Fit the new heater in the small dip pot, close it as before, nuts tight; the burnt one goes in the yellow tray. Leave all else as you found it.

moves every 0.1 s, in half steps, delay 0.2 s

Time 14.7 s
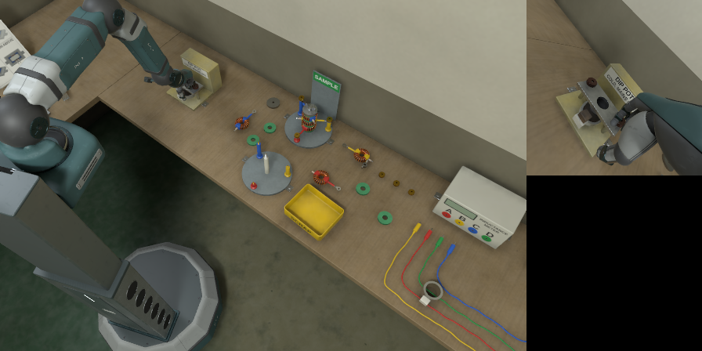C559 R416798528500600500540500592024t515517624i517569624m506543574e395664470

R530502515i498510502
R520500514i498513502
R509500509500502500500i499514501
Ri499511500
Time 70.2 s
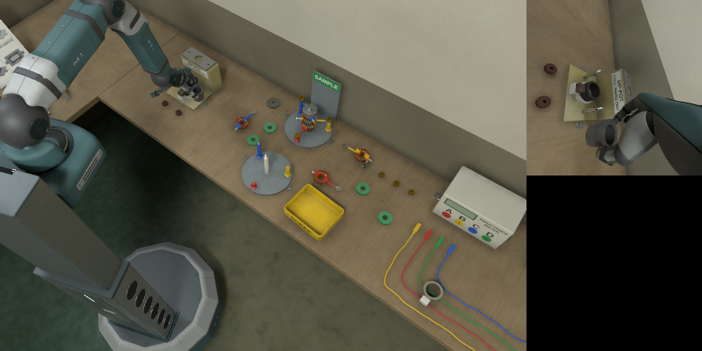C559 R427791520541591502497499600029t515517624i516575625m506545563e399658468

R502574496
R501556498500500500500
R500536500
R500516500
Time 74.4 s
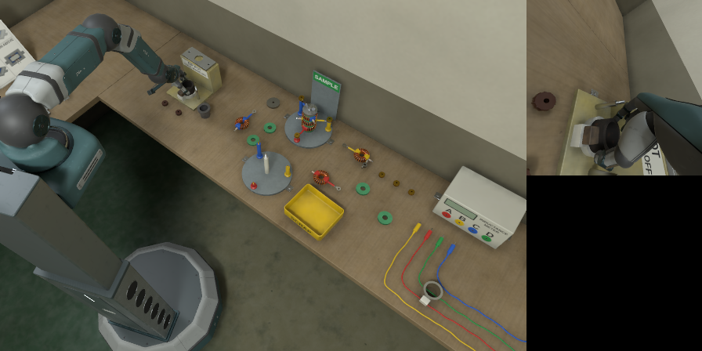C559 R410807547540591508480500598037t515511624i515582625m506543574e386681473

Rt500499500i500499500
Rt501511499i501489499m500500499
Rt502524496i502477495m500500497
Rt502533492i503469491
Rm500500497
Rt502534492i504467491m500500497
Rm500500497
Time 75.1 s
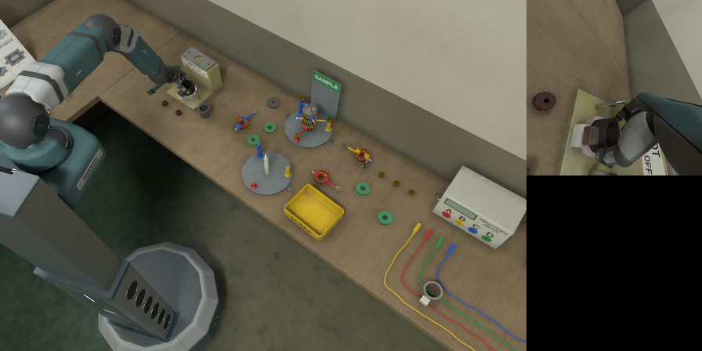C559 R410807547540591508480500598031t515514624i515577625m506544571e386681473

Rm500500497
hold
R500498500t503534491m500500497
R500490500
R500478500m500500497
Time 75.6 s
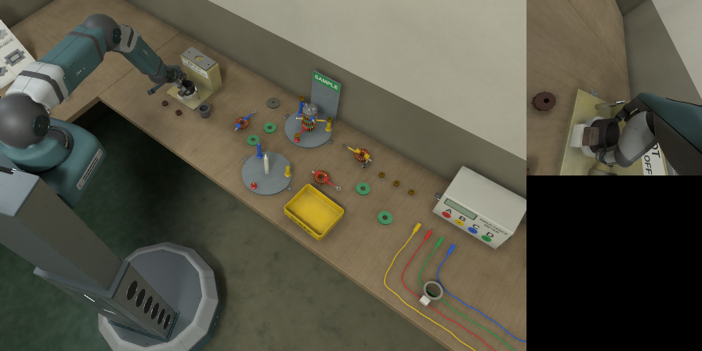C559 R410807547540591508480500598031t515514624i515577625m506544566e386681473

R500468500
R500462500
R500446500i504467490m500501499
R504432497
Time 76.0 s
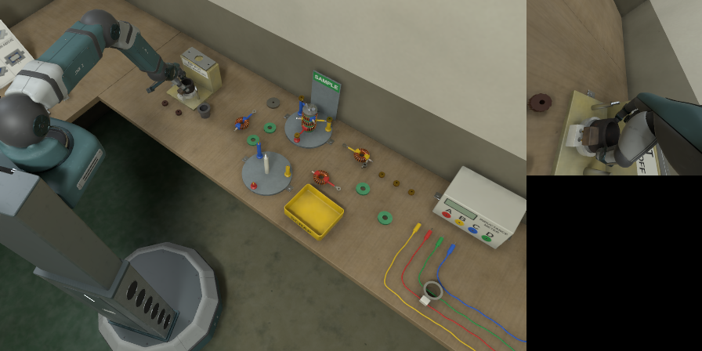C559 R410802547540591508480500598031t515515624i515577625m506544564e386675474

R512430486500502500500
R523438471500506500500
R540450453499510502500
R551460438499512502500
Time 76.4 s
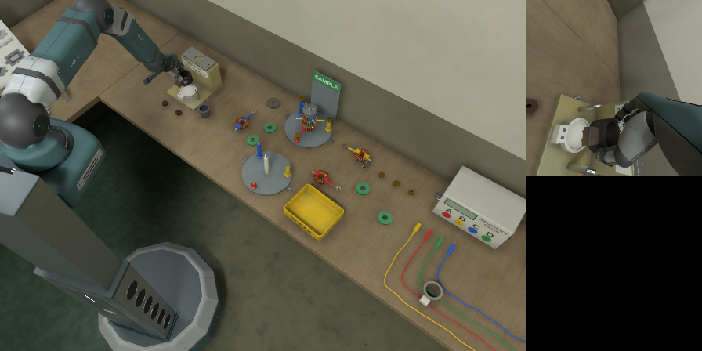C559 R411789545540591508481500598031t515515624i516577626m506545563e387660473

R561466428500514500500
R566468423500516500500
R566472421500518500500
R567476420498518499500
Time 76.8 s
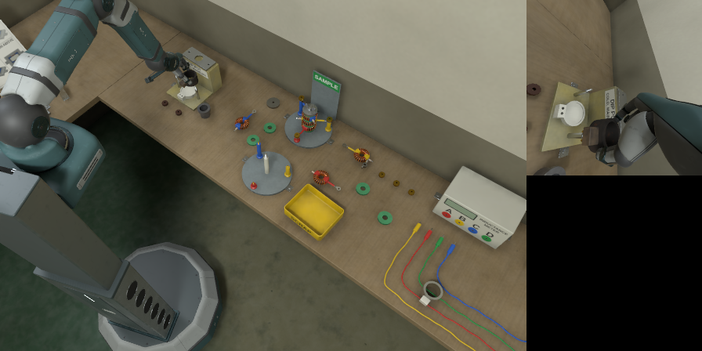C559 R421781532541591505490499600031t515515624i516577626m506545563e394649468

R571484417498518499500
R574490416498520499500
R575494413500522500500
R574496412500524500500
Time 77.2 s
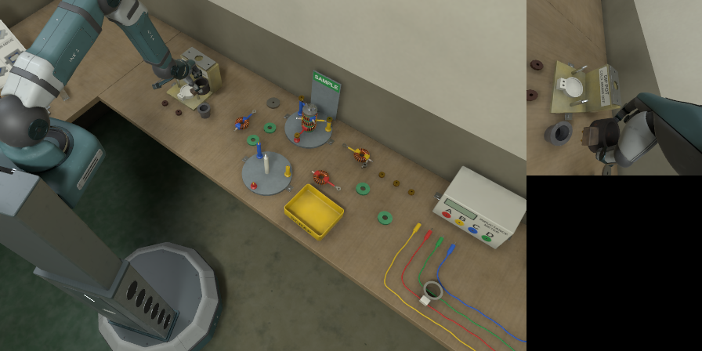C559 R437777513541591498505500600031t515515624i516577626m506545563e403643461

R575498410500524500500
R575500410498522499500
R576500411498522499500
R576500411500524500500
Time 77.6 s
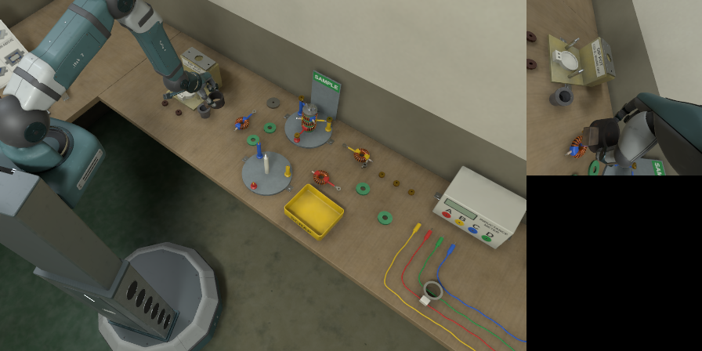C559 R450776497540591492520499598031t515515624i516577626m506545563e413642453

R575500410500524500500
R575500410500524500500
R575498410500524500500
R575498410500524500500
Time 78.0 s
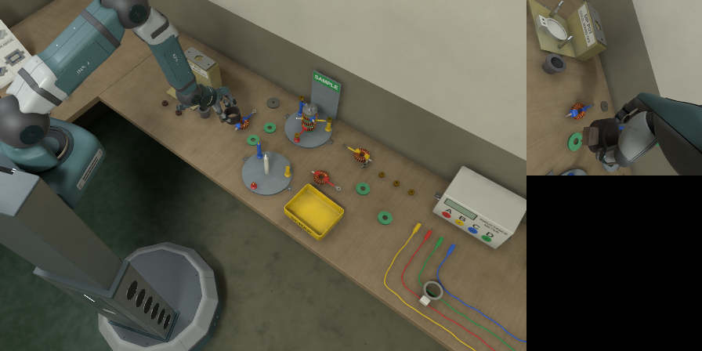C559 R467777476538591485538500592031t515515624i516577626m506545563e423641443

R575498410498524499500
R575500410498524499500
R575500410500524500500
R573498409500524500500
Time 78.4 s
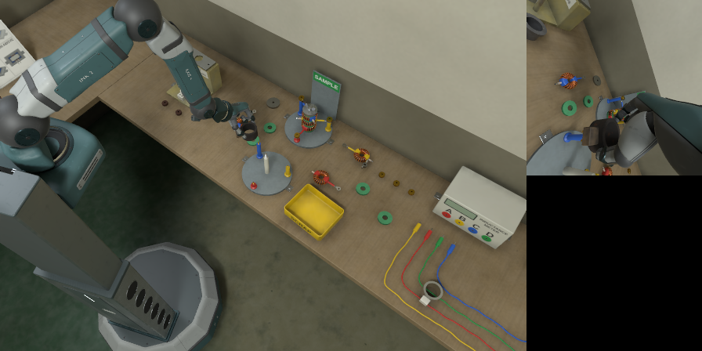C559 R480776460535591479552500586031t515515624i516577626m506545563e431642432

R573498409498522499500t504534491
R573498409498520499500
R575498410498520499500
R574500412500520500500
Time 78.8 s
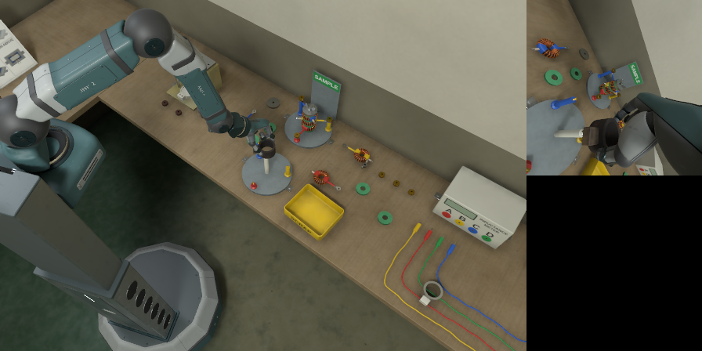C559 R495777442531591474565500576031t515515624i516577626m506545563e437644420

R567510415500520500500
R563520420500518500500
R560532425500516500500
R555540431499514497500
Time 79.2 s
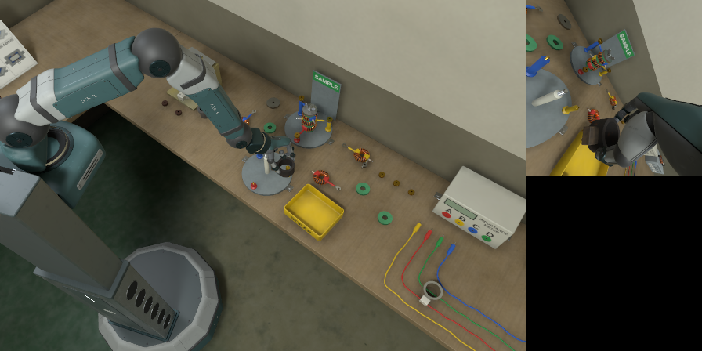C559 R509778424526592469575500566031t516515624i516577626m506545563e442649409

R550548436499512497500
R548550439500512500500
R542542447500510500500
R532532458500508500500
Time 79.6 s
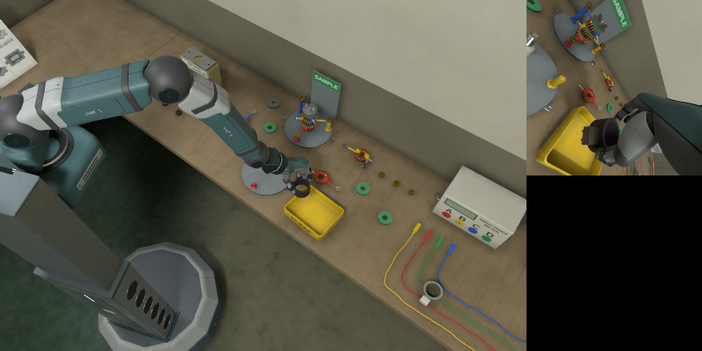C559 R521787410523591467582500558031t516515624i516577626m506545563e445662402

R518518478
hold
hold
R498498499
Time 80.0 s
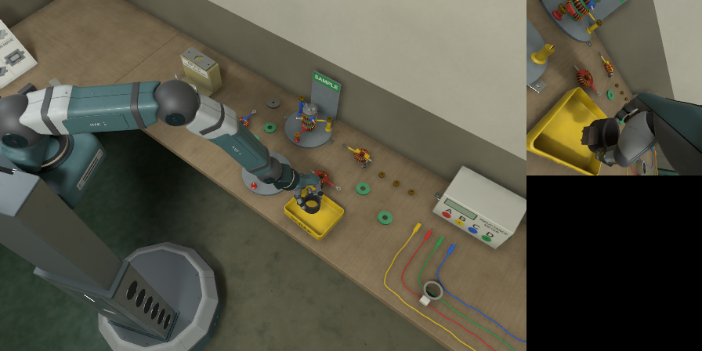C559 R527793403521592466584501554031t516515624i516577626m506545563e446669399

hold
hold
R505514507
R510530512501498498500
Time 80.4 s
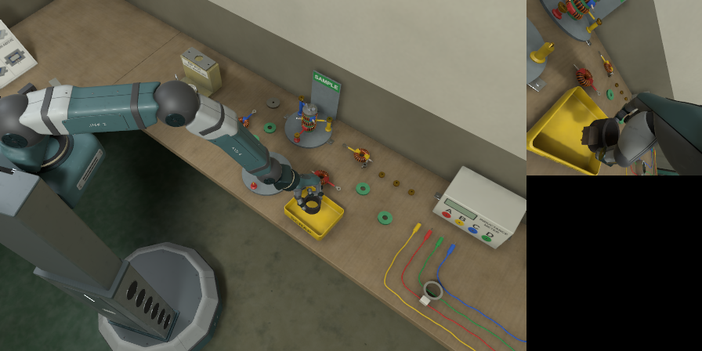C559 R526793403521591466584500554031t516515624i516577626m506545563e446668399

R511546514
R508554511500498500500
R504558506
R501552503
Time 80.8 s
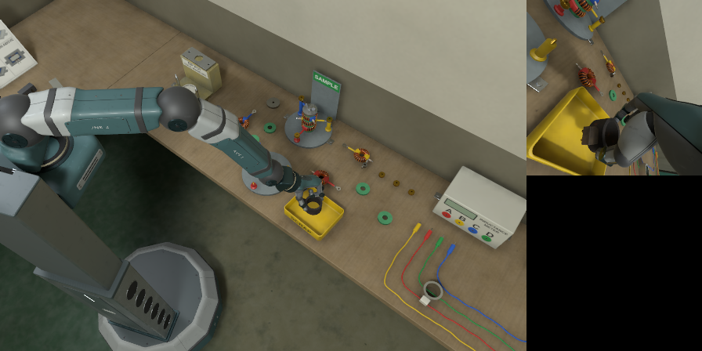C559 R528800405522591466584500555031t516515624i516577626m506545563e446679400

R499540502
R499526502
R499512502
R500504500t502526495i502475494
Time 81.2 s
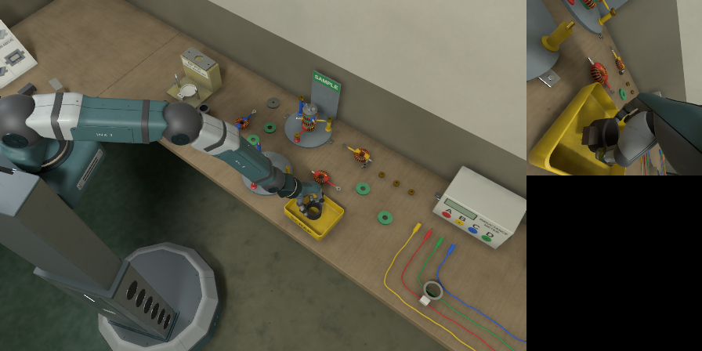C559 R529811405522592466584500555031t516515624i516577626m506545563e444689400

Rt501509499i501491499
R500500500t500499500i500501500
Rt500497500i500503500
Rt500496500i500505500
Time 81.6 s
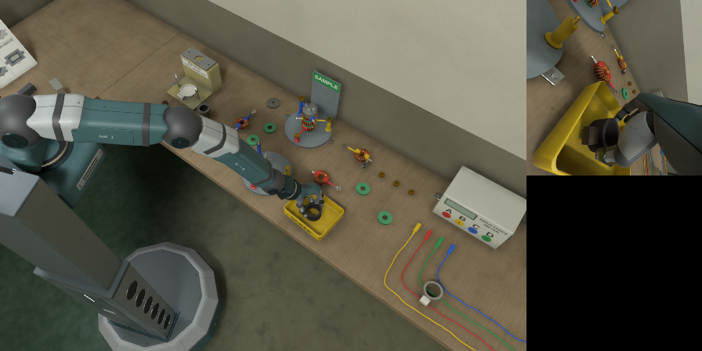C559 R529811405522591466584500555034t516513624i516578626m506545563e444690400

Rt500489500i500512500m500499505
Rt499492500i499509500m500498507
Rt499496500i499504500m500499507
Rm500500506
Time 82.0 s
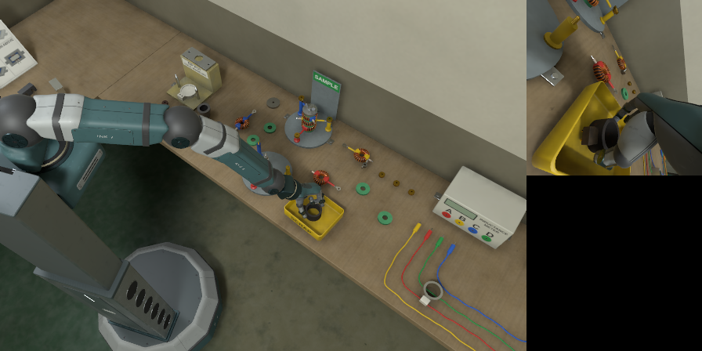C559 R529811405522591466584500555045t516505625i516587626m506544566e444690400

Rt500501500m500501504
hold
Rm500500501
Rt500501500m500500501
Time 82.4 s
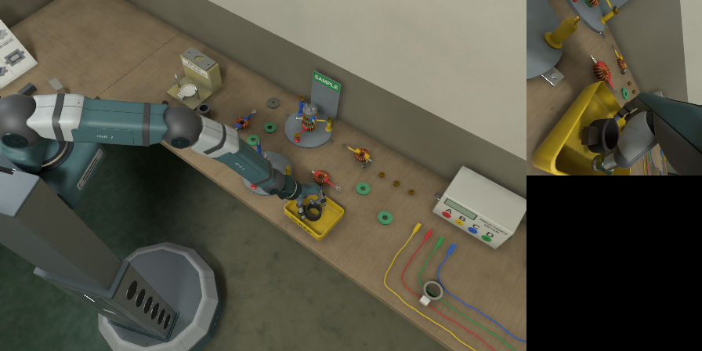C559 R529811405522591466584500555047t515504625i515589626m506544573e444690400

R500496500
R500482500
R500466500
R500446500
R496436500
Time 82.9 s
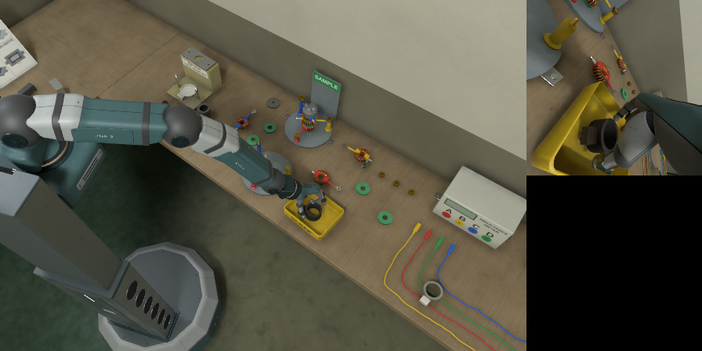C559 R529809405522591466584500555047t515505625i515589626m506544574e445686400

R481434497
R463440497
R438448494
R419454493
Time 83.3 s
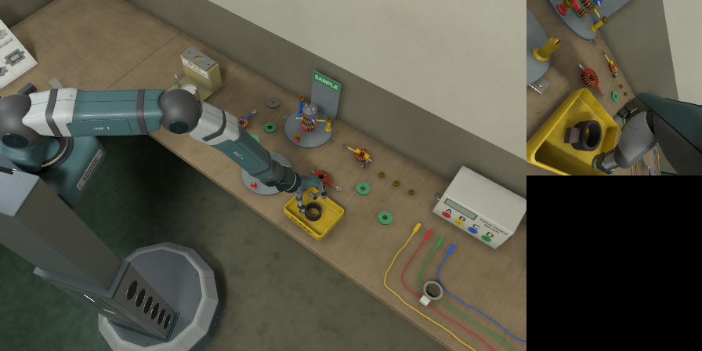C559 R525795405523591466584500555047t515505625i515589626m506544574e446669400

R406456491
R403458492
R403460492
R405462493
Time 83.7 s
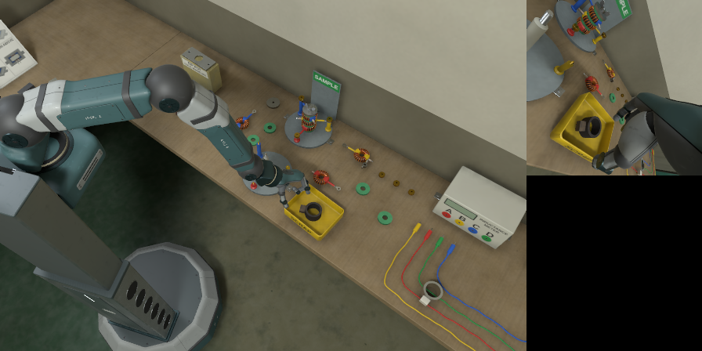C559 R509786404523591466583500555047t515505625i515589626m506544574e444652400

R417466492
R437474493
R464486495
hold
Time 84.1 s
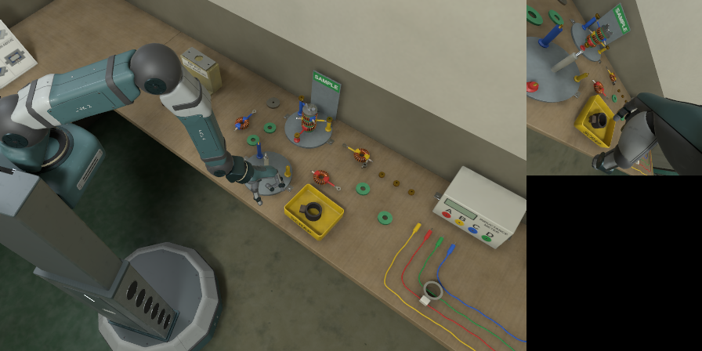C559 R491779403523591467583500555047t515505625i515589626m506544574e441642400

hold
hold
E498500
E481503
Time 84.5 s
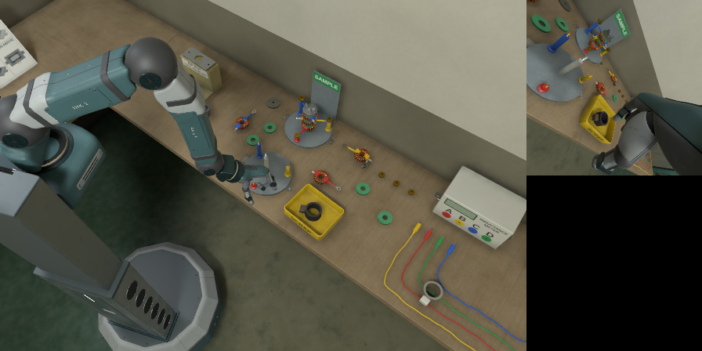C559 R488778402522592466583500555047t515505625i515589626m506544574e441641400

E452507
E418512
E395516
E390517
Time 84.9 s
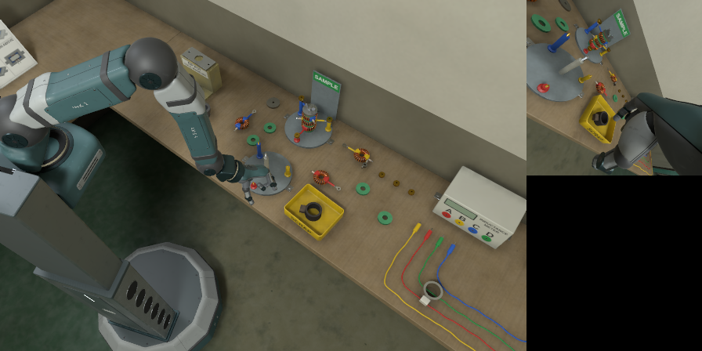C559 R488778402522592466583500555047t515505625i515589626m506544574e441641400

E407514
E439509
hold
hold
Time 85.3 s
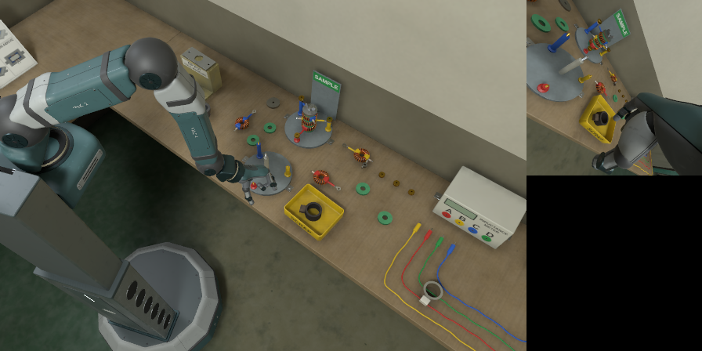C559 R488778402522592466583500555047t515505625i515589626m506544574e441641400

hold
hold
hold
hold
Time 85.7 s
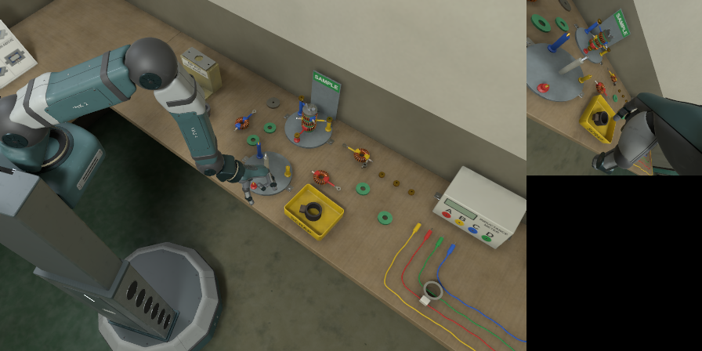C559 R488778402522592466583500555047t515505625i515589626m506544574e441641400

hold
B500500504
B499500511
B498500521
R498500500500498500500 B496500529
B496500537
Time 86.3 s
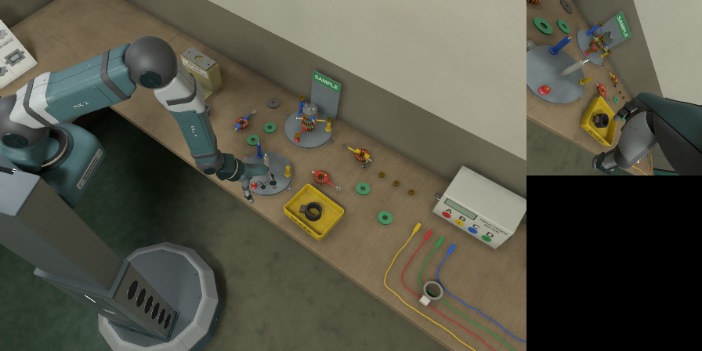C559 R487778406523592467582500557047t515505625i515589626m506544574e440641402

R500500502 B495500544
B494500552
B493500559
B493500565
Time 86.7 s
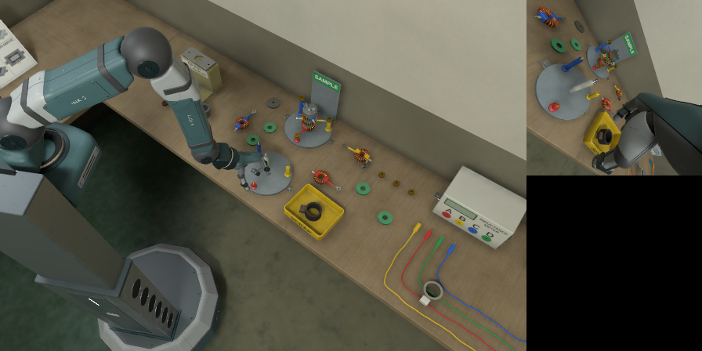C559 R481778422528591471572500569047t515505625i515589626m506544574e436641410

R498498500 B493500570
B492499574
B491499579
B491499582
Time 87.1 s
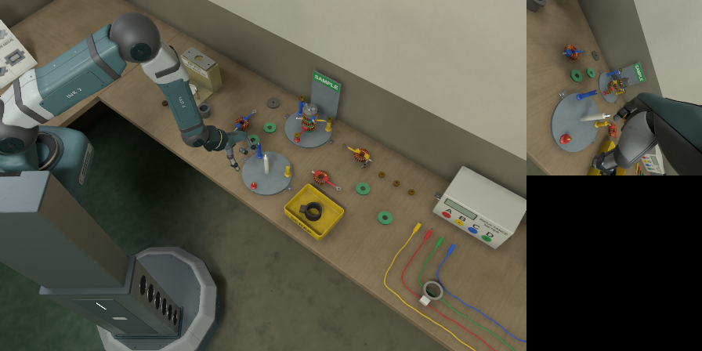C559 R471777441533591476559500581047t515505625i515589626m506544574e427641422

B491499584
B490499586
B490499587
R500500500 B490499587
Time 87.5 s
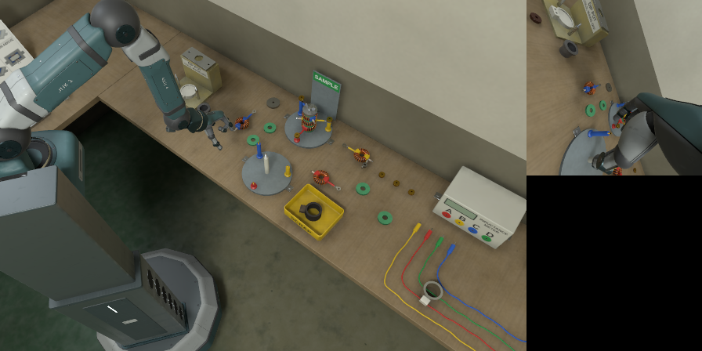C559 R451777463537591485538500593047t515505625i515589626m506544574e414641434

B491499585
B491499584
B491499581
B491499577
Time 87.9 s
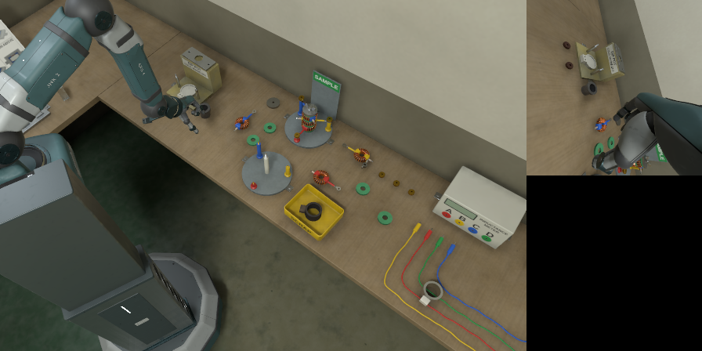C559 R427777480540591494513500599047t515505625i515589626m506544574e397641442

B492499573
B493499569
B493499563
R500500500 B494499556
